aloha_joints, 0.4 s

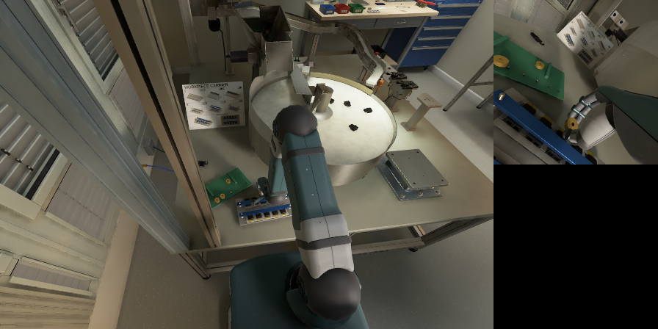R joints -4 58 126 -46 0, 515 50 54, 10 1 -100, 99 8 10, 18, tips 15 30 124, 24 62 125, 7 63 125. Torso joints 724. Base. Camera 15 167 919, 62 -5 -79, -8 -100 0
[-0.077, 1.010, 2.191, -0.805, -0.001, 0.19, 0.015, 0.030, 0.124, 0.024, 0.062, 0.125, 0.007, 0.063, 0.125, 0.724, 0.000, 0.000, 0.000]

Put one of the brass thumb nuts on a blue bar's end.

[-0.066, 0.939, 2.235, -0.779, -0.002, 0.03, 0.016, 0.040, 0.121, 0.023, 0.059, 0.124, 0.006, 0.056, 0.123, 0.724, 0.000, 0.000, 0.001]
